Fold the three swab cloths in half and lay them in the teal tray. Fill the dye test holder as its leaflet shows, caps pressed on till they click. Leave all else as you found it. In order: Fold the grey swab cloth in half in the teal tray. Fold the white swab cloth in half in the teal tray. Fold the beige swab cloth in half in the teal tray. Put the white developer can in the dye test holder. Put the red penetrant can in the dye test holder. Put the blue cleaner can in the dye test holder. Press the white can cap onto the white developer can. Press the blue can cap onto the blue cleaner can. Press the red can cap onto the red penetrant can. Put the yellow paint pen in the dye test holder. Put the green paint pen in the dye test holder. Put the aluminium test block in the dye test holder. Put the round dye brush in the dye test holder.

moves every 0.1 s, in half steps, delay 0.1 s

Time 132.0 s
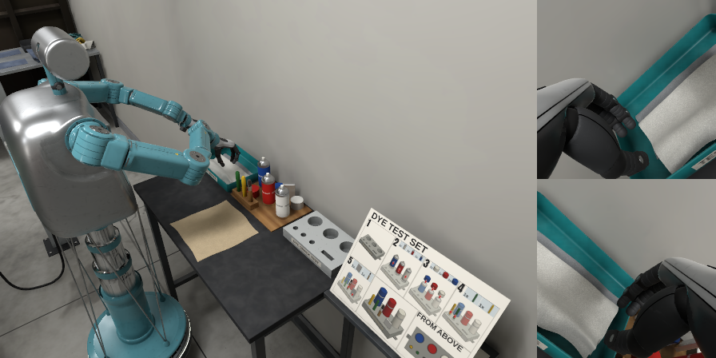C535 R450728610504600503582495558031t515524624i521570625m504570625e435678520 L420729650504600503419504442031t515476624i521430625m504430626e329664656

R479476484505500494500 L484476488505500494500
R481480486502500494500 L484480488505500494500
R487486490501500496500 L489484492
R494494495501500498500 L495494496501500498500
hold
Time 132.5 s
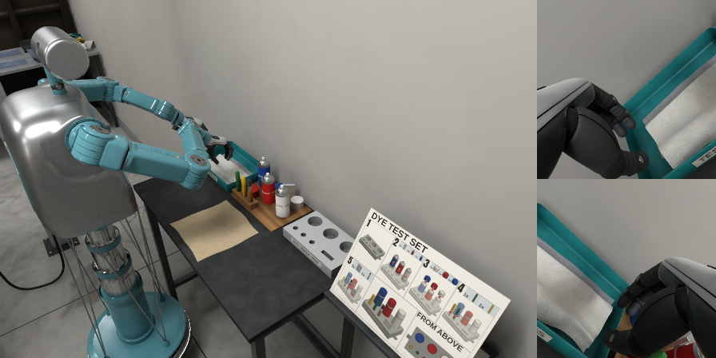C535 R446724607509599506581489557031t515524624i521570625m504570625e437678517 L416724648509599506419511442031t515476624i521430625m504430626e325663658

hold
L500500500
B496500500
B484500500
B470500500
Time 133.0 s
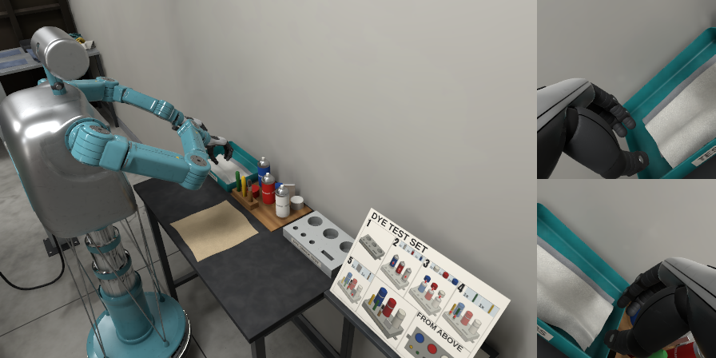C535 R444725605508600506581490557031t515524624i521570625m504570625e434678515 L415725647508599506419510442031t515476624i521430625m504430626e323663656

B461500500
B463500500
B475500500
hold
hold
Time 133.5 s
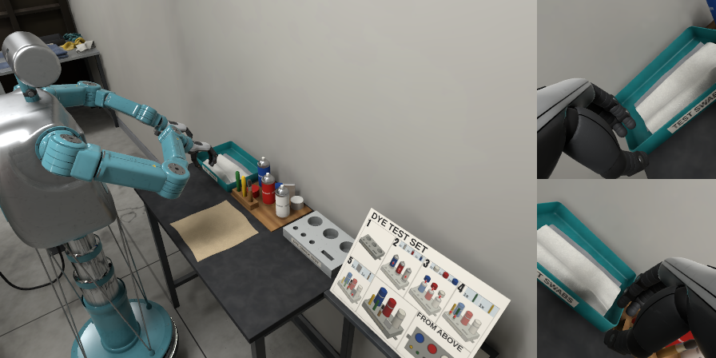C535 R431724595509599506581489557031t515524624i521570625m504570625e422678506 L401724637509599506419511443031t515476624i521430625m504430626e311663647

hold
hold
hold
hold
hold
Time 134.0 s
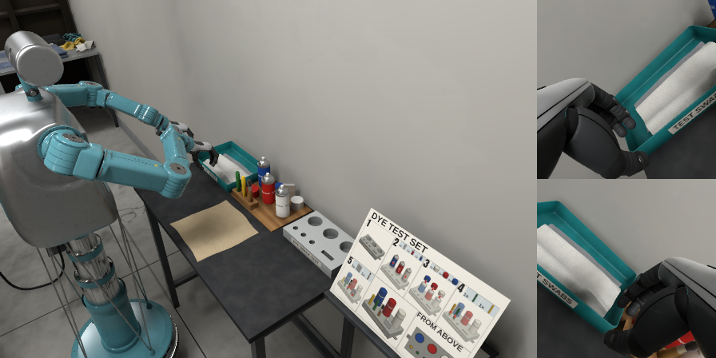C535 R432724596508599506581490557031t515524624i521570625m504570625e423678507 L402724638509599506419511442031t515476624i521430625m504430626e311663647

hold
hold
R496502489t500498500i500502500m500502500 L498502489t500502500i500499500m500498500
R496504479t500492500i500507500m500508500 L496504479t500507500i500493500m500493500
R494506471499500502500t500489500i500510500m500511500 L494504471499502502500t500511500i500489500m500489500
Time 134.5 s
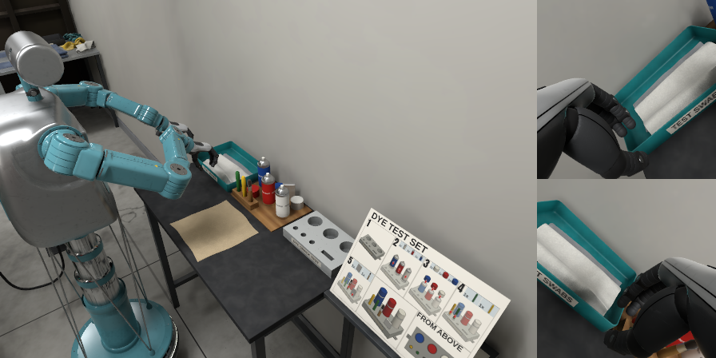C535 R431724594508599506581490557035t515522624i521572625m504572625e423679505 L402724636508599506419511442035t515478624i521428625m504428626e311664647

R493504470499502502500 L494504468t500509500i500491500
R492506467 L494506468
R491506466m500501500 L493508465499500502500
R491508461499500502500 L493508462
R493506460 L491506458499502502500
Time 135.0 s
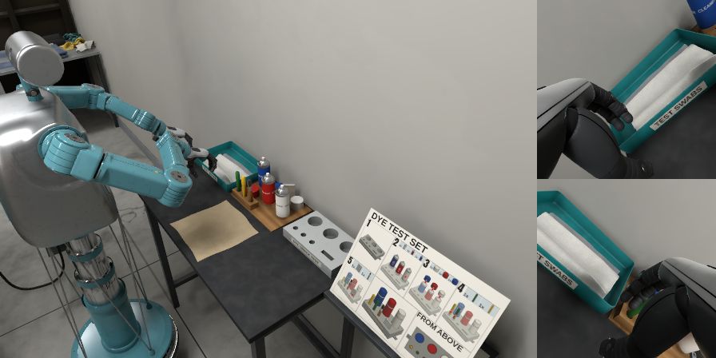C535 R429726585507600506582491557053t515513624i521580625m504581625e424681497 L400726626507600505418509443053t515487624i521419625m504419626e313666645

R491508458499502502500 L491506458499502502500
R489508457498502503500 L493508455499502502500
R491508456 L495510454e518510489
R493508452 L495510454499502502500
R497510450497502500500e507494458 L500510453
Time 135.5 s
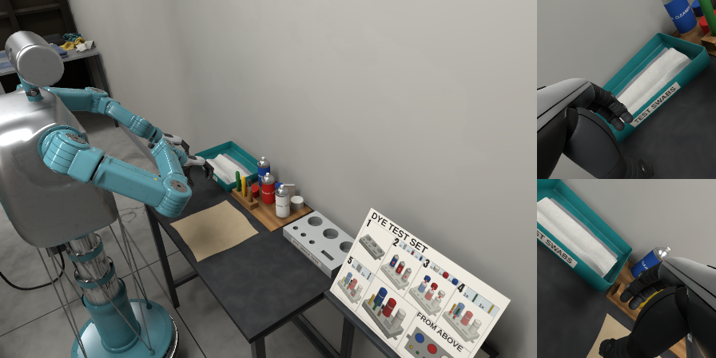C535 R426728573506600505582492556053t515513624i521580625m504581625e425682486 L398728614506600504417508444053t515487624i521419625m504419626e317669643

R503512450 L504512451499500502500
R509512452 L508512449500500503500
R511512448499500502500 L511512448
R512512447 L512512447
R512512447 L512512447499500502500e537516470
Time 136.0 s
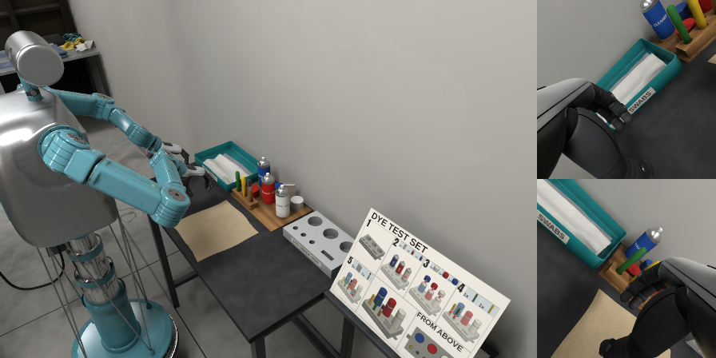C535 R428731559505600503583494555053t515513624i521580625m504581625e425680473 L400731601505600504417506445053t515487624i521419625m504419626e325675636

R512512447497500500500 L512512447e537514470
R512514447 L512512447e535514466
R512514447 L512512447
R511512446499500502500 L512512447500500503500
R513512445 L511514446
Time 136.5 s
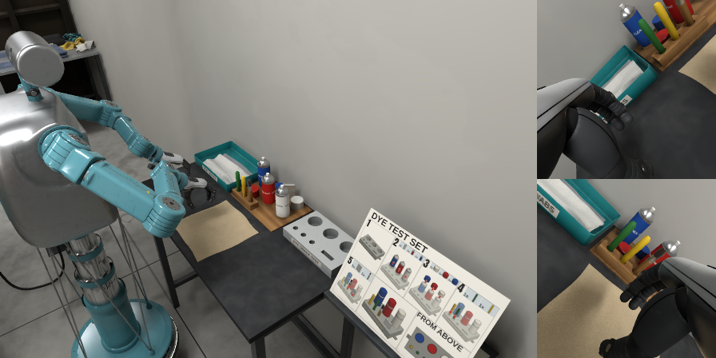C535 R431734544505600502583495556053t515513624i521580625m504581625e425676458 L403735586503600504417505444053t515487624i521419625m504419626e334679627

R513514445 L512514444
R512514447499500502500 L512512447
R512512447e495468456 L512510447
R511512448 L511512448499500502500
R511512448 L511514448e525506459
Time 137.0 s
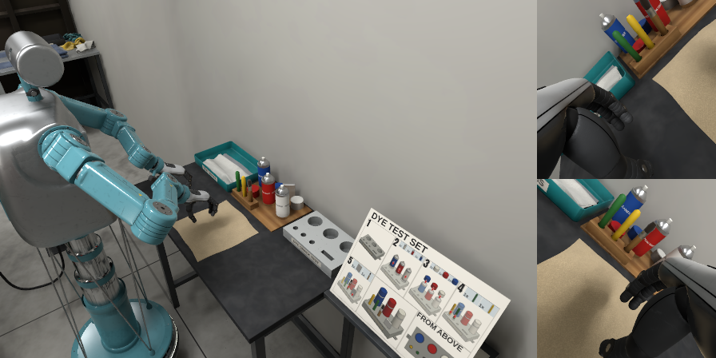C535 R435738530504600501583496556053t515513624i521580625m504581625e422669446 L407738572502600504417504444053t515487624i521419625m504419626e341683615

R507516450497500500500 L507516450
R503518452 L503516452502500501500
R499520454 L499520454e503522455
R496522455499500502500 L497522458499500502500e493532455
R495522456 L494522458499500502500e488534456
